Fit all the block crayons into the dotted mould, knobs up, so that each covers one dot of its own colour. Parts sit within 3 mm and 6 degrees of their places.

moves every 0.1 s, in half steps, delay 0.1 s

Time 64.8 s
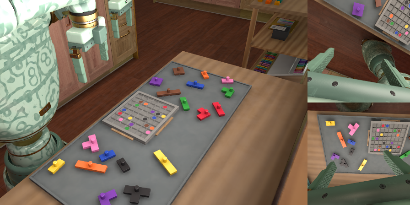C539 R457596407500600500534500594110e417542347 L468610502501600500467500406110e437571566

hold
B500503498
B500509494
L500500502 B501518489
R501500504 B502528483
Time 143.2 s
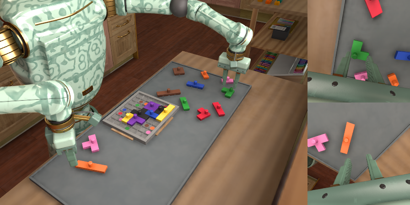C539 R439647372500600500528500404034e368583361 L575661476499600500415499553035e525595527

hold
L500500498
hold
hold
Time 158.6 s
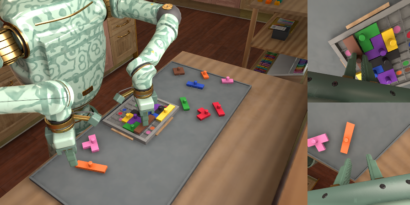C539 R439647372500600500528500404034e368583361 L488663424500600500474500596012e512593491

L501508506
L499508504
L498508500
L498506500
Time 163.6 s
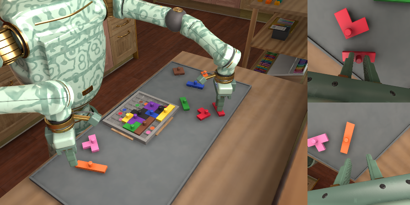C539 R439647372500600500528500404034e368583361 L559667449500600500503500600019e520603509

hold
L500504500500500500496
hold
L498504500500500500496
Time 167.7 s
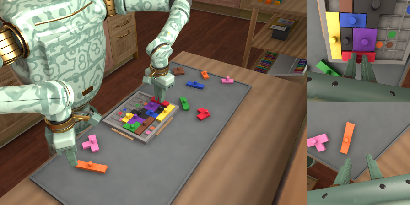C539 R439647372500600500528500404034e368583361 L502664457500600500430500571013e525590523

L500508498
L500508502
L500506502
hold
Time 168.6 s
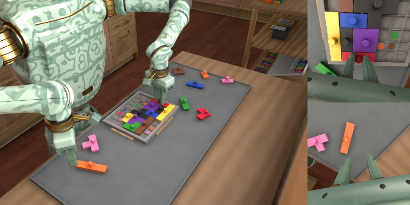C539 R439647372500600500528500404034e368583361 L503666457500600500430500571018e525591523

R503506506 L500480500
R508512513 L502456500
R513522521 L510430503500504500500
R517530526 L525420507500508500516
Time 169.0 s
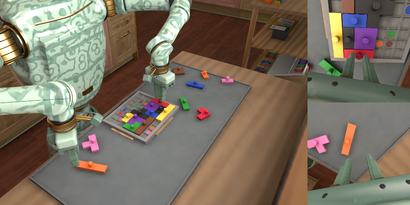C539 R440649374500600500528500404034e369583361 L503660457500600500430500571019e525589524

R520538530 L554430513500514500500
R520540528 L581452520500520502500
R517538526 L598476526500524502500
R515534522 L604492525500526500500
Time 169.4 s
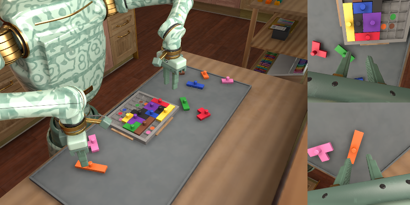C539 R445657379500600500528500404034e376586360 L516647460500600500439500579035e525582530

R510526515 L604500525500528498500
R505518507 L604500525500528498500
R500508502 L606500525500528498500
L606500525500528498500e501512504
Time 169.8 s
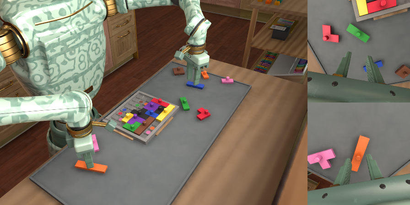C539 R446662382500600500528500404034e380588360 L537647465499600500455500589035e526586537

L606500525500526498500
L604500525500526498500
L594502522500524498500
L579500518500520498500
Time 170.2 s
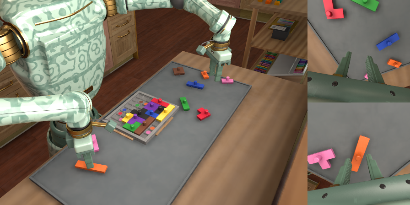C539 R446662382500600500528500404034e380589360 L559647471499600500473500596035e526589536

L552500512500514498500
L527498505500508498500
L510500501
hold
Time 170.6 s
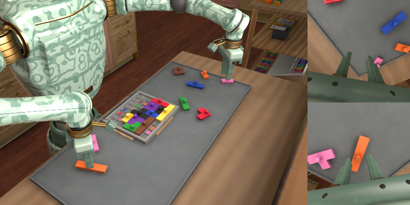C539 R446662382500600500528500404034e380589360 L569647473499600500482500598035e526591532

L500500500
hold
R498500502500500500496
R498510502
R498520500500500500496
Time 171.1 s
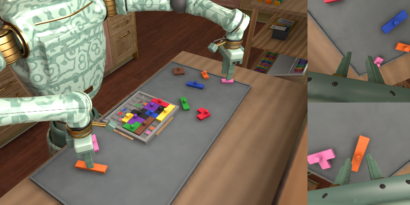C539 R446662382500600500528500404030e380589360 L569647473500600500482500598035e526591531

R498524500
R498524500500500500496
R498518502
R500510500500500500497
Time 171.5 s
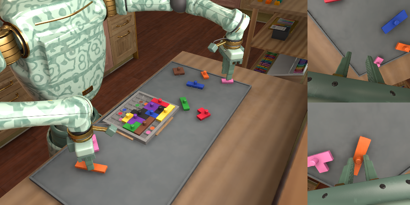C539 R446667382500600500528500404022e380591360 L569647473500600500482500598035e526591531

hold
R498506500
R498506500500500500496
hold
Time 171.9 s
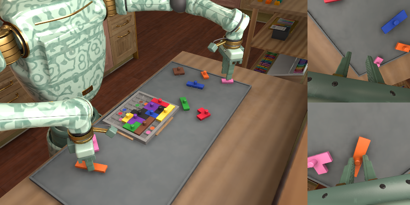C539 R446667382500600500528500404019e381591360 L569647473500600500482500598035e526591531

R498506500500500500496
hold
R498506500500500500496
hold
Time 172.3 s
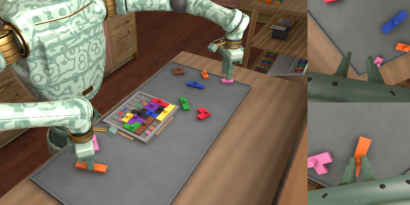C539 R446667382500600500528500404014e380591360 L569647473500600500482500598035e526591531

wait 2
R498494500500500500497
R500480502500498500500
R503460506500496500500
R508446515500494500500
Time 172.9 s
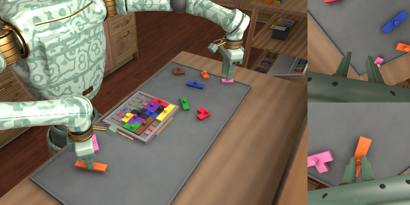C539 R446665382500600500529500404012e380591360 L569647473500600500482500598035e526591531

R521444540500482500500
R534450564500470500500
R543468581500462502500e572474509
R546484589500460500500e587480517
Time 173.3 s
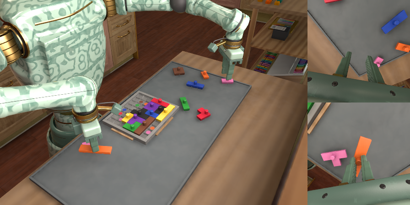C539 R451654392500600500543499410012e386586360 L569647473500600500482500598035e526591531

R546496593500458500500
R548498593502458500500
R548500593502456500500
R548500593502456500500
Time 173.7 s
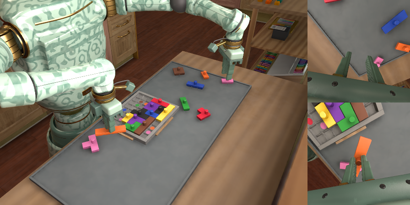C539 R461654411500600500568500427012e404583365 L569647473500600500482500598035e526591531

R546500593500458500500
R548498591500458498500
R548498591502458498500
R548498593502458500500
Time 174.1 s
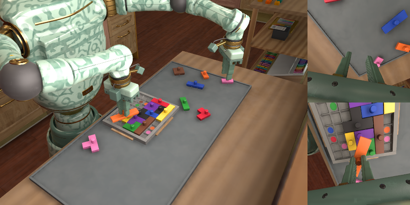C539 R471654430500600499587500451012e423582375 L569647473500600500482500598035e526591531

R548502593502458500500
R548504591500458498500
R541510582500462498500
R535516568502468498500
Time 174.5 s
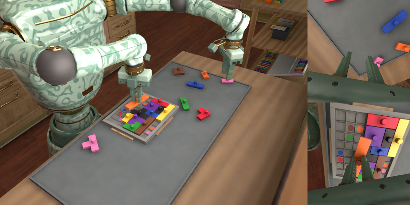C539 R481654449500600499598500479012e439582390 L569647473500600500482500598035e526591531

R524516545502478498500
R513512523502488500500
R505506507
hold
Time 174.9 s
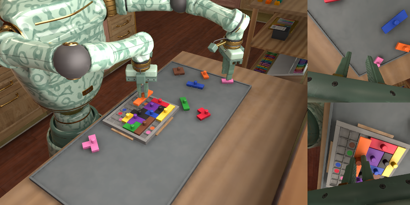C539 R486658457499600500600501493012e445584399 L569647473500600500482500598035e526591531

R498500500500500498500
hold
hold
R500508500500502500500
